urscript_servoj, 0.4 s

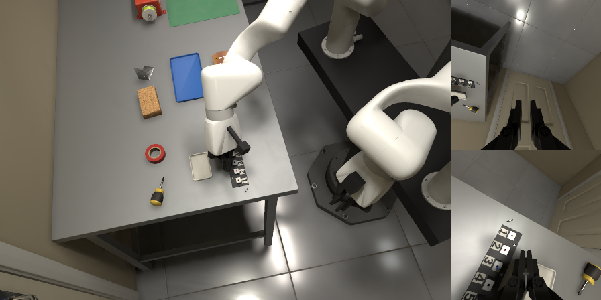R joints 24 36 4 84 34 40 -105, 669 48 75, 18 53 -83, 92 22 34, 2. L joints 105 23 -117 113 -155 -54 -9, 461 303 184, 42 7 -91, -18 98 0, 13. Camera 759 497 1042, -10 -45 -89, -93 36 -8
servoj([0.4147, 0.6208, 0.0696, 1.4677, 0.5968, 0.7021, -1.8251]) # right
rq_move(251) # right
servoj([1.8390, 0.3998, -2.0398, 1.9717, -2.7087, -0.9402, -0.1620]) # left
rq_move(218) # left

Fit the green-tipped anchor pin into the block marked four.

servoj([0.5032, 0.5635, -0.0069, 1.4968, 0.3610, 0.7479, -1.8634]) # right
rq_move(255) # right
